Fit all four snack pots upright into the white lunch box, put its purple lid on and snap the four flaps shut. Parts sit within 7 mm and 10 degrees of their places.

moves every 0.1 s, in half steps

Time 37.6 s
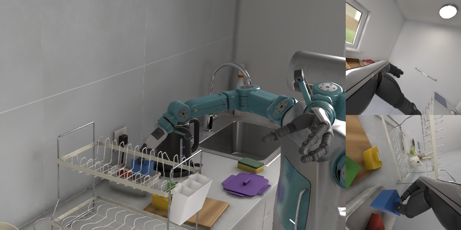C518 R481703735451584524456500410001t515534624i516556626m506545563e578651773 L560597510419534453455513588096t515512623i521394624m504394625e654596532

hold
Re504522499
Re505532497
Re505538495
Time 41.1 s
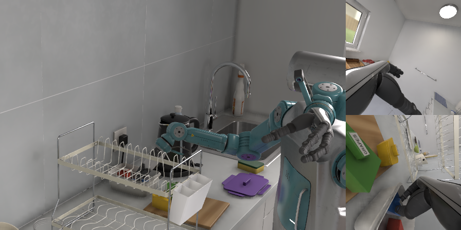C518 R480722735453585522455498411006t515531624i516559626m506545563e580693755 L560597510419534453455513588096t515512623i521394624m504394625e654596532

R504430503t500498500m500500501
R522420514500498500500t499501500i499503500m500500502
R546432527m500499507
R570460541502496500500m500499505
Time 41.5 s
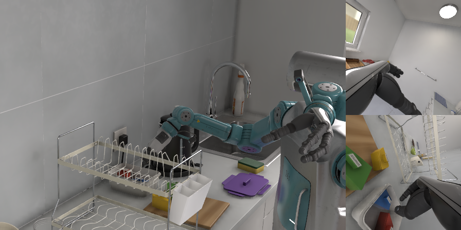C518 R487706739452585522456498410008t515531624i516563626m506544567e583687760 L560597510418534453455513588096t515512623i521394624m504394625e654596532

R585486552t500501500m500498505e580504519
R595500555502496500500m500498504e588518506
R596502557504496501500m500499504e587520497
R596504557504496499500
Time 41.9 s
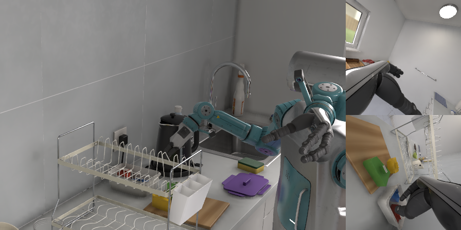C518 R507705751450584522459500409006t515531624i515563626m506542572e601690763 L560597510418534453455513588096t515512623i521394624m504394625e654596532

R596502557502496498500
R596502557500496500500m500501501
R596502557500496500500m500501501
R596504557502496500500m500501501
